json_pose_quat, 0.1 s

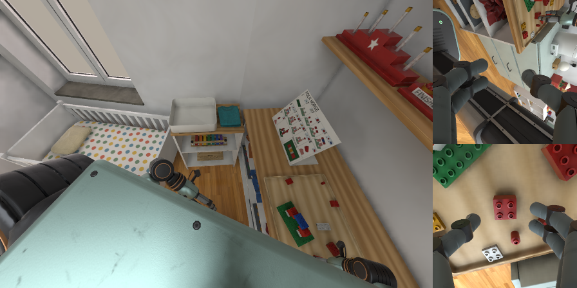R 211 -443 56, 0 0 -100, 16 -99 0, 58, tips 0 -38 146, 12 37 147, -12 37 147. L 192 93 272, -10 -72 -68, -3 -68 73, 39, tips 0 29 146, 12 -28 147, -12 -28 147. Base. Camera 114 26 868, 50 21 -84, 39 -92 0
{"right": {"position": [0.211, -0.443, 0.056], "rotation": [0.002, -0.997, -0.079, -0.002], "gripper": 0.058, "thumb": [0.000, -0.038, 0.146], "index": [0.012, 0.037, 0.147], "middle": [-0.012, 0.037, 0.147]}, "left": {"position": [0.192, 0.093, 0.272], "rotation": [0.396, 0.917, -0.034, -0.037], "gripper": 0.039, "thumb": [0.000, 0.029, 0.146], "index": [0.012, -0.028, 0.147], "middle": [-0.012, -0.028, 0.147]}, "base": [0.000, 0.000, 0.000]}

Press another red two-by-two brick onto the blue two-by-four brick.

{"right": {"position": [0.212, -0.443, 0.046], "gripper": 0.045, "thumb": [0.000, -0.029, 0.146], "index": [0.012, 0.028, 0.147], "middle": [-0.012, 0.028, 0.147]}, "left": {"rotation": [0.397, 0.916, -0.034, -0.038], "index": [0.012, -0.028, 0.146], "middle": [-0.012, -0.028, 0.146]}}
